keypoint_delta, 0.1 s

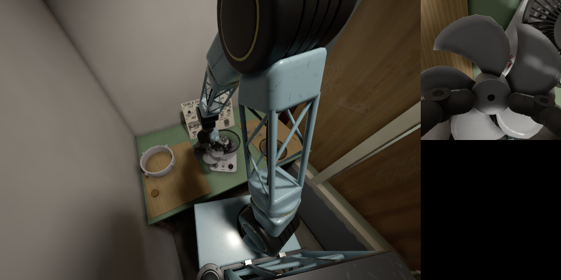R -11 691 479, 1 100 0, 94 -1 33, 36, tips 0 -30 158, 30 101 173, 0 29 160, -30 99 174. Base. Camera 1700, 0 78 62, 100 0 0

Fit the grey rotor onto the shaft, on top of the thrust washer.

R542477547516500502485500499t500508496i500497501m500486494r500497502 B500500500
